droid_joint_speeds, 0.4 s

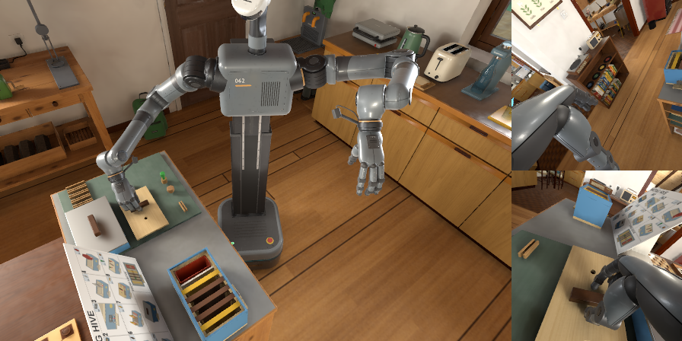R joints -34 41 24 101 82 -60 -40, 312 -511 42, -5 21 -98, 97 24 0, 18, tips 17 22 123, 26 70 125, 6 44 75, -13 41 66. L joints 78 93 -60 106 -94 69 -144, 557 252 443, 0 0 -100, -100 0 0, 96, tips 17 13 122, 29 -106 123, 6 -107 125, -18 -107 121. Torso joints 822. Base. Camera 1123 -123 1088, -68 9 -73, 9 99 3

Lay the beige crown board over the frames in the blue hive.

[0.00, 0.00, 0.00, 0.00, 0.00, 0.00, 0.00, 0.91, 0.000, 0.014, 0.000, -0.002, -0.022, 0.000, 0.000, 0.000, 0.000, 0.000, 0.000, 0.000, 0.00, 0.00, 0.00, 0.00, 0.00, 0.00, 0.00, 0.00, 0.000, 0.000, 0.000, 0.000, 0.000, 0.000, 0.000, 0.000, 0.000, 0.000, 0.000, 0.000, 0.000, 0.000, 0.000, 0.000]
